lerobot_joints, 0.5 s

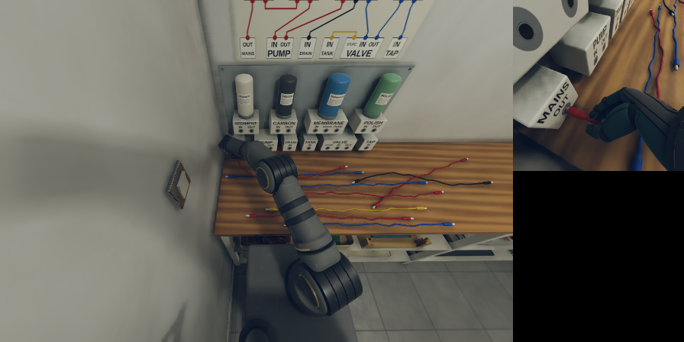R joints -24 62 12 59 137 -50 -19, 627 257 877, 52 43 -74, 1 -87 -50, 10, tips 13 27 104, 20 50 105, 6 49 105. Torso joints 570. Base. Head 0 52. Camera 15 160 1535, 61 0 -79, 0 -100 0
{"j1.pos": -24.4, "j2.pos": 61.6, "j3.pos": 11.8, "j4.pos": 58.7, "j5.pos": 137.4, "j6.pos": -50.0, "j7.pos": -18.8, "grip.pos": 12, "thumb_x.pos": 13.0, "thumb_y.pos": 26.8, "thumb_z.pos": 104.0, "index_x.pos": 20.1, "index_y.pos": 49.6, "index_z.pos": 105.4, "middle_x.pos": 5.6, "middle_y.pos": 48.7, "middle_z.pos": 105.3, "t1.pos": 570.2, "forward.pos": 0.0, "left.pos": 0.0, "turn_left.pos": 0.0, "pan.pos": 0.0, "tilt.pos": 52.1}

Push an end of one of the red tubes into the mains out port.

{"j1.pos": -24.4, "j2.pos": 61.6, "j3.pos": 11.8, "j4.pos": 58.8, "j5.pos": 137.4, "j6.pos": -50.0, "j7.pos": -18.7, "grip.pos": 0, "thumb_x.pos": 13.1, "thumb_y.pos": 33.6, "thumb_z.pos": 103.0, "index_x.pos": 19.6, "index_y.pos": 44.7, "index_z.pos": 104.4, "middle_x.pos": 5.6, "middle_y.pos": 44.9, "middle_z.pos": 104.3, "t1.pos": 570.2, "forward.pos": 0.1, "left.pos": 0.2, "turn_left.pos": 0.0, "pan.pos": -0.1, "tilt.pos": 52.1}
